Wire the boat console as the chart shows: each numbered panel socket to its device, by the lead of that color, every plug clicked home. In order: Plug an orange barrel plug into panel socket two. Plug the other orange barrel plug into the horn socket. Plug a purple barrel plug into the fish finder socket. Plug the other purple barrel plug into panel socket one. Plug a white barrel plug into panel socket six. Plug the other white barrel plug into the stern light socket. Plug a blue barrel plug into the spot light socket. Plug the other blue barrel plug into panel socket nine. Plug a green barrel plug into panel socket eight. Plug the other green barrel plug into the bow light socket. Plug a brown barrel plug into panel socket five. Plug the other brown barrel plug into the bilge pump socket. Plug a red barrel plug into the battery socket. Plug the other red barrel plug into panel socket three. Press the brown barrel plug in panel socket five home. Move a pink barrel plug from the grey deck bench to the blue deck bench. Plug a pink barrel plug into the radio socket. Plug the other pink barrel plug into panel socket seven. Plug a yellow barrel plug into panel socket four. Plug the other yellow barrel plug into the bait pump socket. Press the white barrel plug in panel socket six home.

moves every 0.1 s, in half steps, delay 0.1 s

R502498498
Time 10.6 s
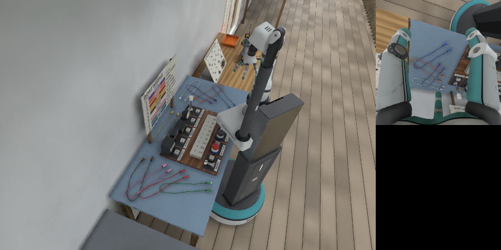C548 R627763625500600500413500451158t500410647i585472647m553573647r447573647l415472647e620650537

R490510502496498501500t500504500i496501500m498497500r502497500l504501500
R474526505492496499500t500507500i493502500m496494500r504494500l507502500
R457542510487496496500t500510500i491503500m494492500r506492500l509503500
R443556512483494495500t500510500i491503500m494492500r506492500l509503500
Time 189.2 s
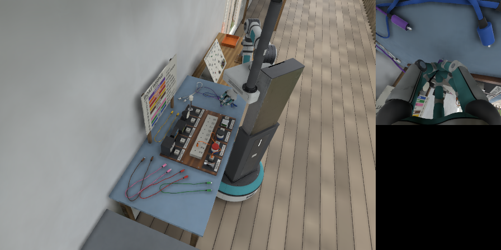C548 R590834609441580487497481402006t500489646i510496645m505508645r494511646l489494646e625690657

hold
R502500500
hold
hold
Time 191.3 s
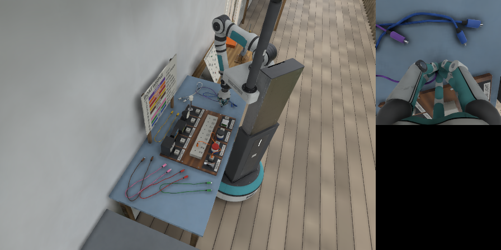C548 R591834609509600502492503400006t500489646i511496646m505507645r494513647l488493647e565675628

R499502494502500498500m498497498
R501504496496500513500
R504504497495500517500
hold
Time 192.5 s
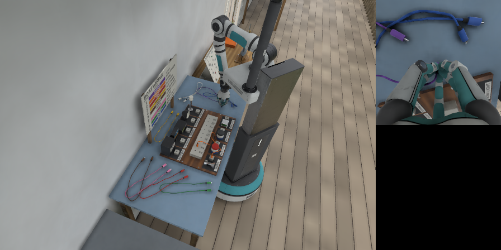C548 R590835609507600502492502400006t500490646i510497646m505507645r494512647l488493647e564675627

Rt500507496i490503493m495492494r506488493l511507493
Rt500507496i489504493m495492494r506487493l512507492
Rt500508496i488504493m494491494r507486492l514508492
Rt500508495i487504492m493490493r508485491l515508491
Rt500509494i486505491m493489492r508485490l516508490
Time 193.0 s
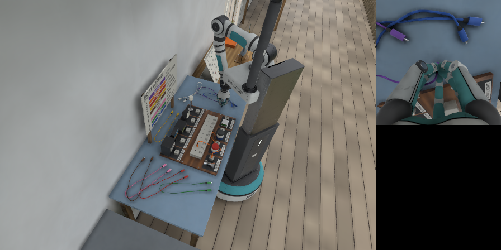C548 R590835609507600502492502400004t500491645i510497645m504506644r494512646l489493647e564675627

Rt500510494i484505490m492488491r509484489l517509489
Rt500511494i483505489m491488490r509483488l518509488
Rt500511493i483506488m491487489r509482487l519510487
Rt500512493i482506488m491486489r510481487l520510486
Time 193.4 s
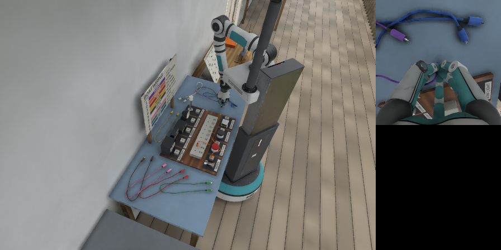C548 R590835609507600502492502400003t500491645i509497645m503506644r495512646l489493647e564675627

R504500497t500512492i481506487m490485488r511480486l521510485
Rt500497501i501499501m503503502r497499500l499503500
R504498499i498501501
Rt500498501i497501501r498499500
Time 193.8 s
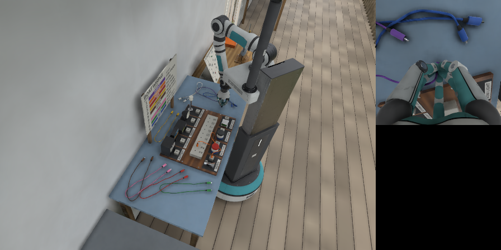C548 R590834609507600502492502400006t500490646i511496647m505507645r494513647l488494647e564675627

Ri494502500
Ri492503500
Ri491503499
Ri490503498
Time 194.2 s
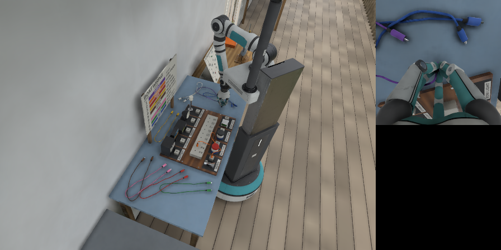C548 R590834609507600502492502400010t500488647i509497650m506510647r492513647l487494647e564674627

hold
Rt500506497i487504493m496493496r505491495l509505495
hold
Rl509505495
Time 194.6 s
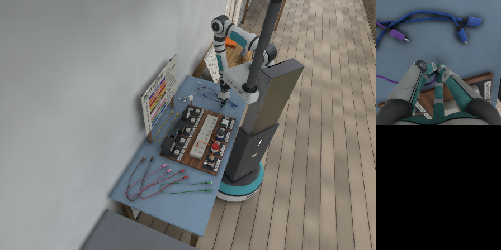C548 R590834609507600502492502400008t500489646i506498650m506510646r493512647l488494647e564674627

Rt500506497i487504493m496492496r504491495l509505495
Rt500507496i486504492m495491494r505490494l510505494
Ri484505491m494490494r506489493l512506493
Rt500508495i483505490m494490493r506488492l513506492
R502498498t500509495i482506489m493489492r507487492l514507491
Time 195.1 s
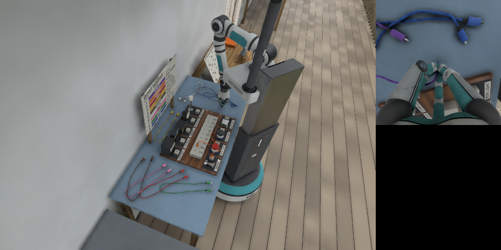C548 R590834609507600502492502400007t500490646i506498650m505509646r493512646l488494647e564674627

Rt500502501i497501499m500498501r499499500l500502500
Rt500503501m499497501
Rt500505500m498496500r499499500
Rt500507499m496492501
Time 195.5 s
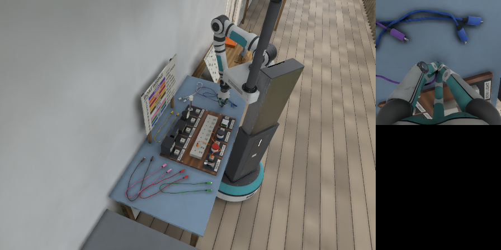C548 R590834608507600502492502400009t500489648i508498651m506510648r492513647l487494648e564674627

Rt500508498m495492500
Rt500509499m495490497
Rt500514495i483504492m491484491r506489494l512505494
Rt500525483i463510475m479467475r517475480l530511479
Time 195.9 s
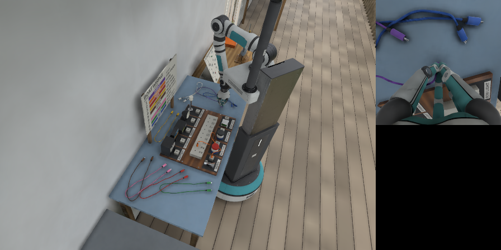C548 R590834608507600502492502400006t500493650i510499651m504510652r491513648l486495648e564674627

R502496500t500527478i458511469m477463469r520472475l534512474
R502494500t500520486i468507480m483470479r515478484l525509483
R502502500t500513491i476503487m488475485r512485489l517511488
R504514499t500512493i480501489m491477487r512488491l514511490
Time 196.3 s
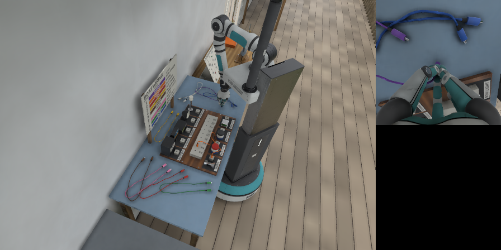C548 R590834608507600502492502400003t500496647i506503649m500511651r490509647l491491647e564674627

R500512498t500511493i481501490m492478489r511490492l513511491
R495510497
R491508496r512489492
R491506496t500512493i480501489m492477488l514511490
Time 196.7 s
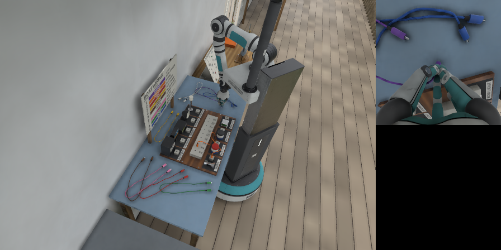C548 R589835608507600502491503400004t500496647i506503649m500511651r489509647l490491648e563675626

R493506497t500511494i481501490m492478489l514510491
R500504498r511489491
Ri482501491l513510491
Rm494479490r511489492
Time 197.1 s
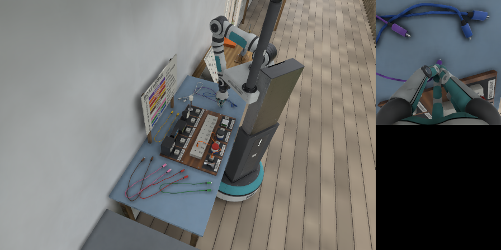C548 R587835608507600502492503400004t500496647i506503649m499511651r489510648l489491648e562675624

Rt500512493i479501489m492477488r513488490l515511490
Rt500521485i465506476m483465475r520477479l527515478
R504502497t500531474i452510456m475454455r528468462l538520461
R504500497t500534470i449512449m473452448r530466457l541522455
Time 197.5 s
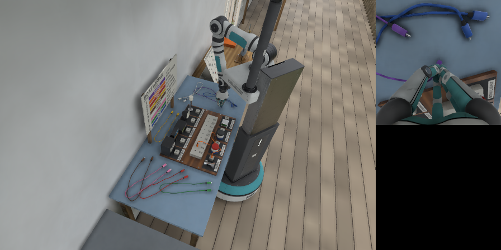C548 R587835608507600502492503400003t500495647i506503649m498510650r489508647l490491648e562675624

Rt500532473i450509452m478456454r529470461l539521459
R502496500500500502500t500528476i453505456m483459458r533475464l537521461
Rt500518484i461493466m490462464r530488474l521522474
Rt500518483i461493466m490462463r531488473l521523473
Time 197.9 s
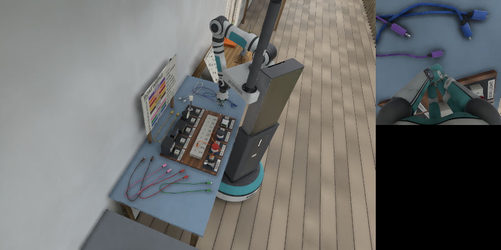C548 R587835608507600502492503400013t500509639i497521640m484503642r486489638l506491638e562675625

R502498500t500519482i460493464m490461461r531487471l522523471
Rt500501497i481485493m503478490r521501493l507515493
Rt500499499i484484495m505480492r519503495l506514495
Rt500489505i499480505m516494503r511514505l494509504
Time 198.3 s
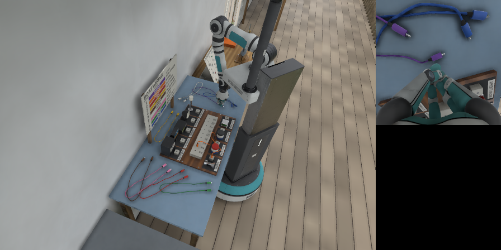C548 R587835608507600502492503400013t500509640i499521641m484503643r485490640l504489641e562675625

Rt500488506i501481506m518496505r510516506l493510504
Rt500488506i502482506m519497506r508517506l493511503
Rt500490504i502486504m518498505r508515505l496512501
Rt500494502i498490501m514495502r507511503l501513498
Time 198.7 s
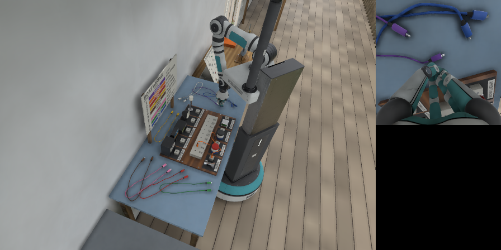C548 R587835608507600502492503400002t500498644i507509649m493508648r486498644l493486648e562675625

Rt500497501i493494498m510492500r507507501l505513496
hold
Rl506513496
Rt500498501i491497497m508491499r507505501l507513496
hold
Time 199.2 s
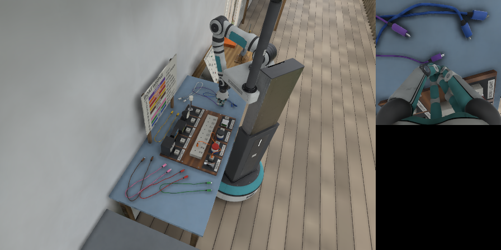C548 R587835608507600502492503400001t500498644i508507649m494507648r486499644l493486648e562675625

Rr506505500l507513495
Rt500497501
Rm507492499
Rt500497501r506505501l506513495
R502496500t500497501
R502492500
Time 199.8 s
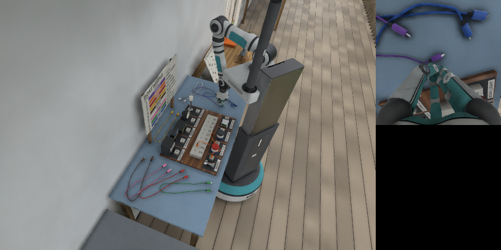C548 R587835608507600502492503400001t500498643i507507649m493507648r486499643l493486648e562675625

R502484500t500496501r505505501
R502474500m508493499
R502476500i492498497m509493499
R504486499m509493499
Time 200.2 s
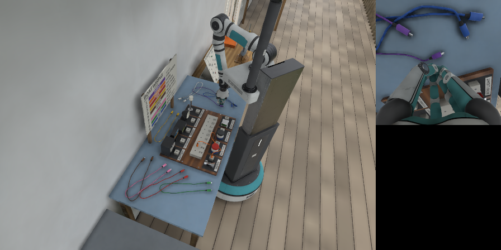C548 R587830608507600502492503400002t500497643i507507649m493507648r486498643l492486648e563670624

R502496500m509493499
Rm509493499r504506501
Rt500496502m509493499
Rt500495502i494500497m508496499r502505501l507511495
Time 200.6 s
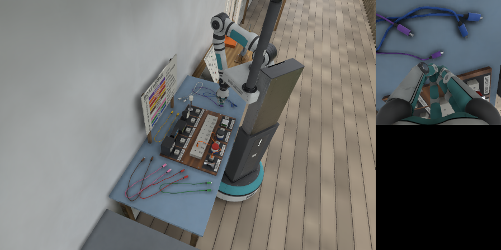C548 R587830608507600502492503400002t500497643i507507649m493507648r486499643l492486648e563669624

Rt500487504i501498500m513502502r498509503l501509497
R502498500t500479504i514494501m518510500r494514504l494506498
Rt500476505i514493498m519515500r493515504l491505499
Rt500482503i510497497m516513500r497511502l494504498
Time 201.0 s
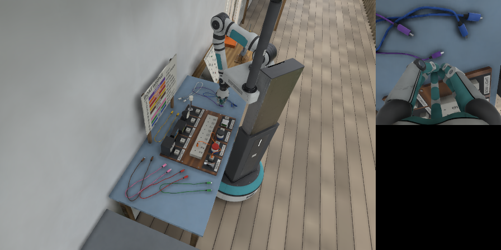C548 R587830608507600502492503400014t500484644i516503651m503510647r483508645l487489648e563669624

Rt500494501i504494497m510506500r501507501l495503500
Rt500500501m504501500r503504500
Rt500502500i500495499m500499500r503502500l498502500
Rt500503500r503500500
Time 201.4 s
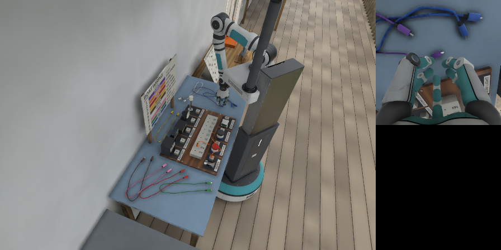C548 R587830608507600502492503400034t500474647i521497647m516519647r483517646l482493647e563669624

Rl499500500
Rt500502500i500499500m499499500r502500500l499500500
Ri500499500l499500500
R504498499t500501500m499500500r501500500
R504496499i500499500r501500500l499500500
R502492500t500501500m499500500
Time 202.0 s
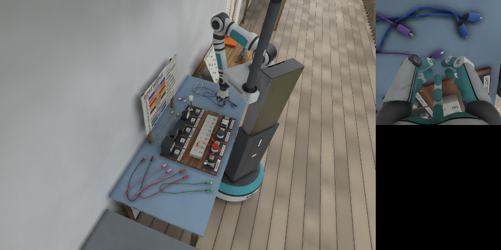C548 R587830608507600502492503400029t500477647i521494647m514518647r486518647l480493647e563669624

R502490500r501500500
R502486498t500501500m499499500r501500500
R504482497
R502480500
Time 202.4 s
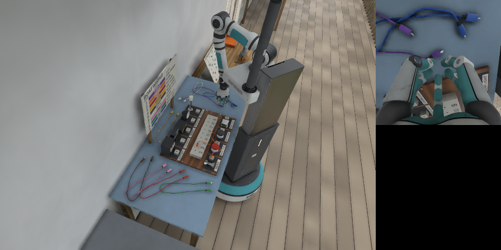C548 R587827608507600502492503400028t500478647i521494647m513518647r487518646l480493647e563667623

R502480500
R504482499
hold
hold
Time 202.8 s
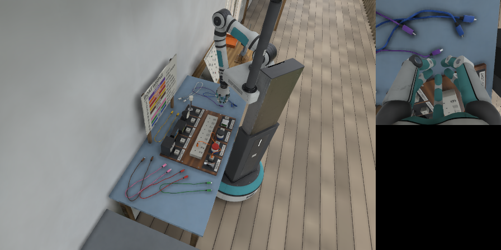C548 R587824608507600502492503400027t500478647i521494647m513517647r487518646l480493647e564663623

hold
R491502508489518494500
R482506515480534489500
R485506517484532489500
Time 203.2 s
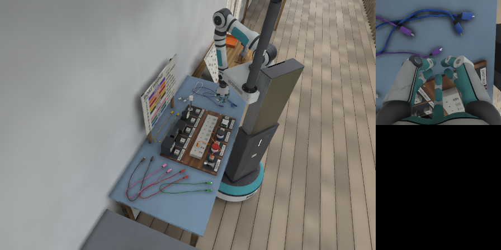C548 R586824609510599496482498402027t500478647i521494647m513517647r487518646l480493647e565662623

R489504508488522488500
R491502504488516490500
R493502507490516490500
R492504510490518481500
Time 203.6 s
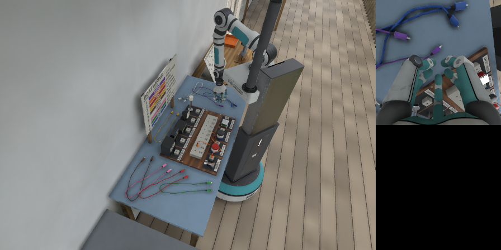C548 R583825611517597483464490407027t500478647i521494647m513517647r487518646l480493647e568663626

R484508511487522472500
R480510514487522462500
R480510514492520455500
R482512513500514453500
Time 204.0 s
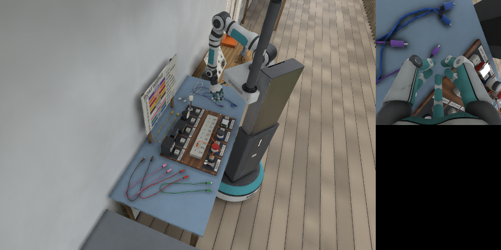C548 R580827613535589472449493414027t500478647i521494647m513517647r487518646l480493647e565668626

R484516511505508452500
R487522506508506456500
R491528504510502464500
R496526503508500476500
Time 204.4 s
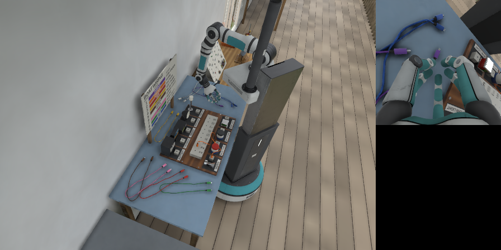C548 R577831615562574472445516418027t500478647i521494647m513517647r487518646l480493647e557683620

R502512500504500489500
hold
hold
hold
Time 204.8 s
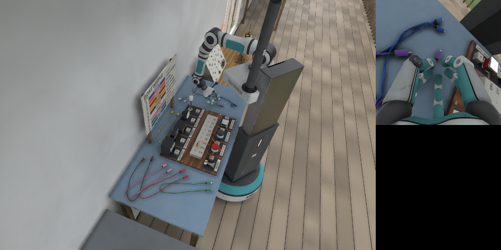C548 R576834615568569474446522419027t500478647i521494647m513517647r487518646l480493647e555691618

R519504492500494502500t500498500i502499500m501502500r499501500l498499500
R538510487500488502500
R546514485i501499500
R544518486l499500500
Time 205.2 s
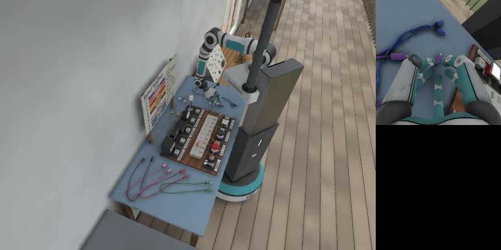C548 R581835614568570478451522416030t500477647i522493647m514519647r486518646l478493647e555691617

R531520490
R513518496t500502500i498500500m498498500r501499500l502501500
R506514499t500505500i495501500m496495500r503496500l505502500
R504508499t500508500i492503500m494492500r505493500l508503500
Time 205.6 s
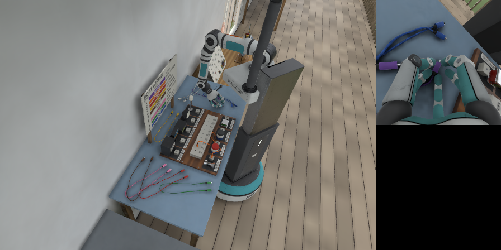C548 R587840612568569478450522416029t500478647i521493647m513518647r487518646l479493647e555695618

R502504500t500510500i490503500m496495499r505492500l509503500
R500502500t500505500i495502500m496494499r502496500l505502500
Rt500503499i497501499m498497499r500499499l501501499
R500500500t500502498i496501497m497495497r502495497l505503497
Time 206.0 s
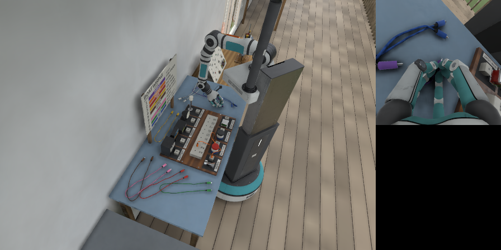C548 R586841613568570478450522416012t500487647i513496647m508511647r492513647l486494647e555696618

R498500500t500504497i493502495m496494495r504492495l508504495
Ri494502496
R500498500t500501500i498501499m499499499r501496498l503503498
R500498500t500503499i495502498m497496498r503493497l507504496
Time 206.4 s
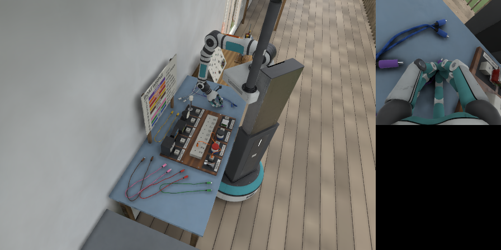C548 R586841613568570478450522416008t500488645i511496645m506508644r494512646l488494646e555696618

Ri495502497r503493496
Rr503492496
Ri495502497
hold
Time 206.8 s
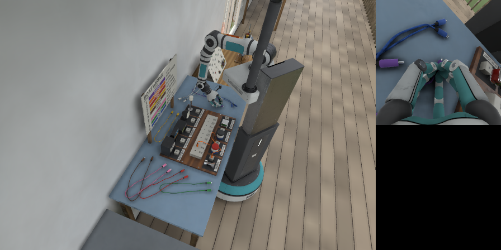C548 R585841613568570478450522416007t500489645i510496645m506508644r494512646l488494646e555696618

Rm497496497
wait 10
R502496500
R502492500
R502486500
R504484499502504502500
R508484509505526507500
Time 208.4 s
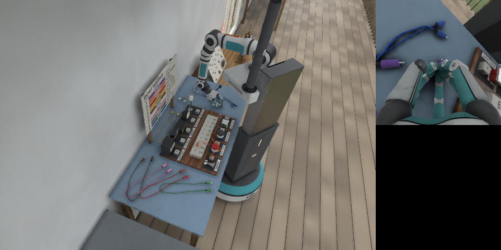C548 R585839613568570478449522417007t500489645i510496645m506508644r494512646l488494646e555694618

R511486516508548511500
R516488519512560512500
R517488517514562512500
R517488515514560510500
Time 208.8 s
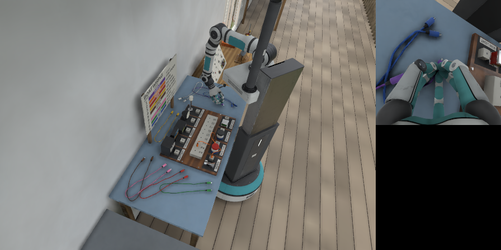C548 R587836616548578460418523447007t500489645i510496645m506508644r494512646l488494646e567686632

R519490513514560508500
R520492511515562505500
R520492509517562503500
R519492503518560499500
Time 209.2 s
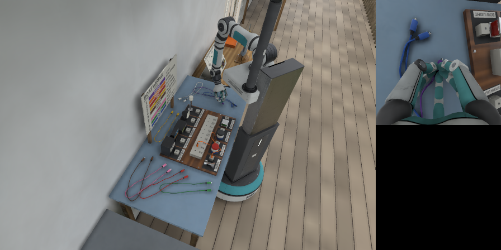C548 R590835618526584452404522486007t500489645i510496645m506508644r494512646l488494646e577682640

R516492501520560496500
R514492497521558494500
R513492496523556490500
R509494492526554485500
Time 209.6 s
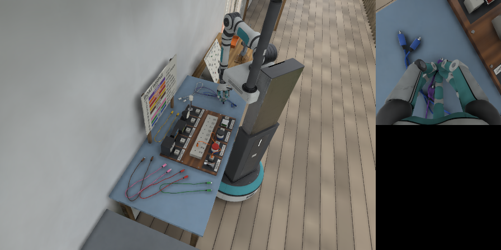C548 R593834618508591460411525539007t500489645i510496645m506508644r494512646l488494646e587675645

R502494491531552482500
R497492486537544479500
R493492483542536474500
R489496482546526473500
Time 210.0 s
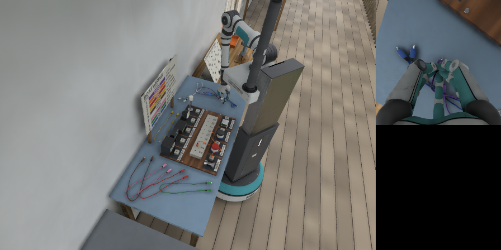C548 R592833617513598483435522572007t500489645i510496645m506508644r494512646l488494646e577670637

R484498481548516475500
R486500478549508477500
R490502477549502479500
R492504479550498483500
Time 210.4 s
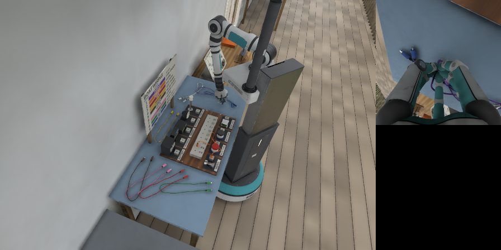C548 R590833614529595513443506582007t500489645i510496645m506508644r494512646l488494646e559672620

R492506479552496486500
R494508479549494489500
R499506486529496493500m497496498r502493497l506504497
R501502496
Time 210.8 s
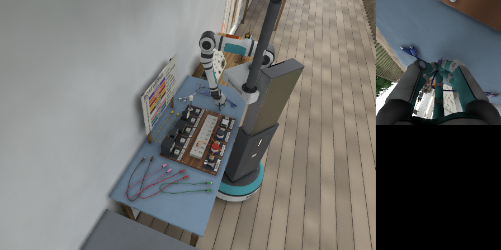C548 R588834610537580547440482578007t500489645i510496645m506508645r494512646l488494646e542685586

hold
Rl507504496
hold
R502498498
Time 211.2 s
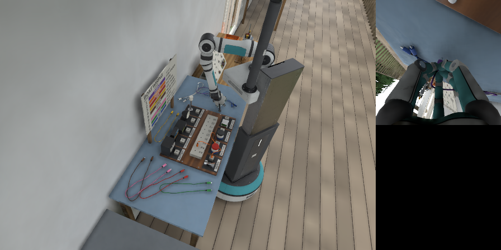C548 R588834611537580547440482578007t500489645i510496645m506508645r494512646l488494646e542685586

hold
hold
hold
R502508500502500500500
R501516496i495502498l506504496
